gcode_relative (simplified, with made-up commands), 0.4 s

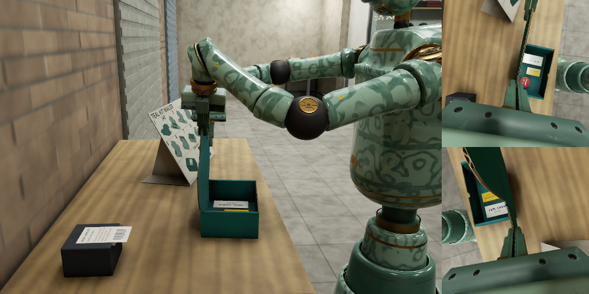R 596 -100 192, -1 36 -93, 100 0 -1, 2. L 591 110 284, 7 -33 -94, -100 0 -7, 2. Base. Camera 480 1111 525, 6 -96 -27, -100 -6 0

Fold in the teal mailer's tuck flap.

T1 G91 G1 X5.8 Y0.6 Z0.0 A-0.1 B2.7 C0.2 S0.5
T2 G91 G1 X-17.8 Y0.1 Z-10.2 A-0.5 B-26.6 C0.3 S0.2
